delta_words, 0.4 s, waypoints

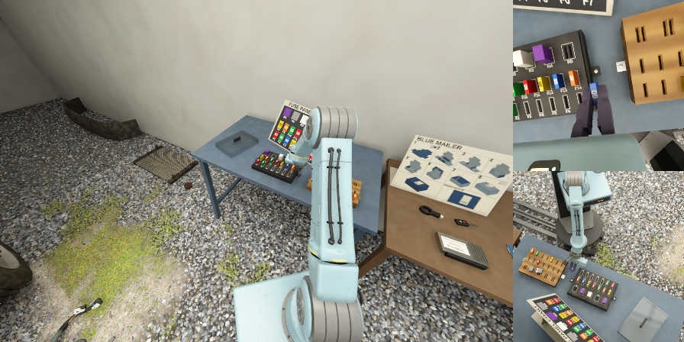R 240 606 686, 28 82 49, 86 0 -50, 7. Base. Head -12 43. Camera 713, 0 68 73, 100 0 0

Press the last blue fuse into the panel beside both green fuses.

R left 146 down 3 away 67 tipaway 0 close 7 B500500500 E501500
